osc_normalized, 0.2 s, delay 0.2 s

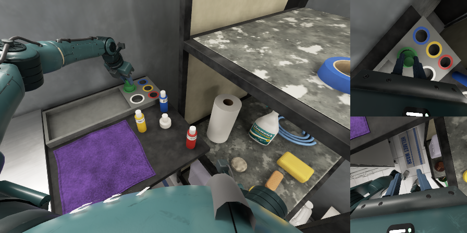R 251 -31 919, 21 38 -90, 70 -70 -13, 42. L 660 400 973, 33 -5 -94, -19 -98 -1, 23. Base. Head 15 48. Camera 106 20 1423, 65 17 -74, 26 -97 0

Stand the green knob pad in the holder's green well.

[0.000, 0.000, 0.000, 0.000, 0.000, 0.000, 0.24, 0.001, 0.001, -0.055, 0.000, 0.000, 0.000, 0.67, 0.000, 0.000, 0.000, 0.000, 0.000]
